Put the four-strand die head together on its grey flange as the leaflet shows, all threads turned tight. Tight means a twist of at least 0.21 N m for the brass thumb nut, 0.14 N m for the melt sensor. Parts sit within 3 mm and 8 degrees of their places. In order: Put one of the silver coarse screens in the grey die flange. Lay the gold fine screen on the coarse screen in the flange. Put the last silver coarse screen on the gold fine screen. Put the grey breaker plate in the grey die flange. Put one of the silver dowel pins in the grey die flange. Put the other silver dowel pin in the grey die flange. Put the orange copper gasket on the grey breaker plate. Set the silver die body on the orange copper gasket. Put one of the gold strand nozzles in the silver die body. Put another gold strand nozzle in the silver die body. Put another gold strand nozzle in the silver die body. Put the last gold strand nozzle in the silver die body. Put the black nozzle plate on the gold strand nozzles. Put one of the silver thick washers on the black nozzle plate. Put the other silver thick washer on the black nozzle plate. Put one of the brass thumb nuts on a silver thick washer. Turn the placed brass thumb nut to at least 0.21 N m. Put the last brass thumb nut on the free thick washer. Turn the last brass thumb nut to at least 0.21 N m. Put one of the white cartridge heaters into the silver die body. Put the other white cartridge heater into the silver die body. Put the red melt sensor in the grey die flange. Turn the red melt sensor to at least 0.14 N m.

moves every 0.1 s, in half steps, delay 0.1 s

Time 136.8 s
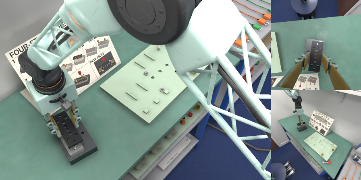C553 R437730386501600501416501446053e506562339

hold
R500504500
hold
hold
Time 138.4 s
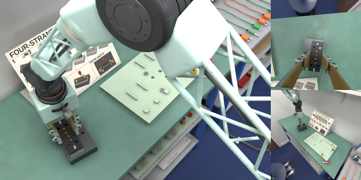C553 R436740385500600500416500445053e502567341

hold
hold
R500502500500500500510
hold
hold
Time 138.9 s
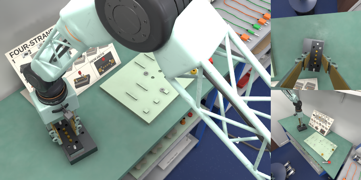C553 R436741385500600500416500445053e502568342

hold
hold
hold
R501478498
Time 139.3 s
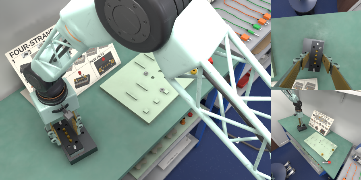C553 R436741385500600500416500446064e502568342

R504458502
R512448512
R522458528
R543474551
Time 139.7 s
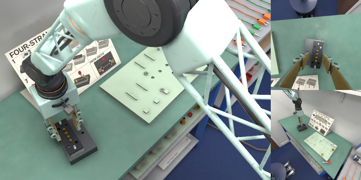C553 R438733386499600501416500445064e505564340

R562488571498500499470
R573504584
R576508588
R576512588
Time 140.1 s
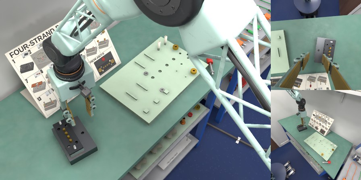C553 R451731401499600499416499445055e513561348

R576512588
R576512588
R578512589
R579512587
